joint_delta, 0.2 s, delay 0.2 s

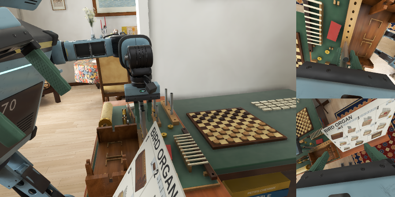R joints 131 74 -65 134 -83 95 -118, 402 -294 365, 49 11 -87, 3 -99 -11, 110. L joints 118 24 -93 98 -88 88 -4, 489 73 159, 0 0 -100, -98 -21 0, 27. Torso joints 414. Base. Camera 561 -511 453, -8 93 -36, 100 7 -5

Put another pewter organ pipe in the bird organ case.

L533500526496535536498500 B500500500
